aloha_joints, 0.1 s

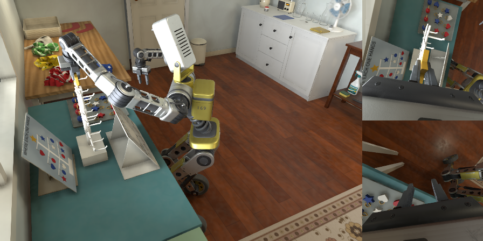R joints 81 75 -70 117 94 -107 -34, 351 -345 170, -9 -5 -99, -97 25 7, 45. L joints 129 34 -93 56 -60 102 154, 517 213 467, 23 -35 -91, -84 -54 0, 12. Torso joints 295. Base. Camera -92 1265 1026, 9 -81 -58, -99 -13 2
[2.258, 0.602, -1.621, 0.984, -1.039, 1.774, 2.696, 0.11, 1.413, 1.315, -1.222, 2.036, 1.642, -1.864, -0.594, 0.41, 0.295, 0.000, 0.000, 0.000]

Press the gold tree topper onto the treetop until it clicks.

[2.253, 0.613, -1.621, 1.006, -1.040, 1.762, 2.703, 0.00, 1.413, 1.315, -1.222, 2.036, 1.642, -1.864, -0.594, 0.41, 0.295, 0.000, 0.000, 0.000]
